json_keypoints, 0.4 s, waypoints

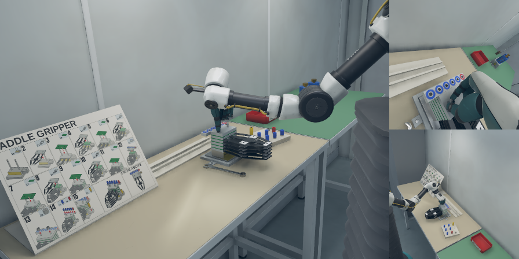R 548 -339 978, 0 0 -100, 1 -100 0, 0, tips 17 38 124, 16 59 125, 7 46 63, -10 43 55, -22 41 51. Base. Camera 383 853 1394, 20 -92 -33, -98 -19 -7
{"arm": {"points": [547.9, -338.7, 1098.5, 547.9, -328.5, 978.5, 548.1, -348.5, 978.5], "thumb": [16.6, 37.6, 123.6], "index": [15.8, 58.8, 124.9], "middle": [6.7, 45.5, 62.6], "ring": [-9.9, 42.8, 55.5], "little": [-21.9, 41.5, 50.6]}, "base": [0.0, 0.0, 0.000]}

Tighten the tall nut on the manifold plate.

{"arm": {"points": [547.5, -338.9, 1098.5, 547.9, -328.6, 978.5, 547.0, -348.6, 978.5], "thumb": [27.3, 80.3, 96.2], "index": [27.0, 14.4, 94.5], "ring": [-10.0, 43.0, 55.2], "little": [-21.5, 41.5, 50.6]}, "base": [-0.1, 0.0, 0.000]}
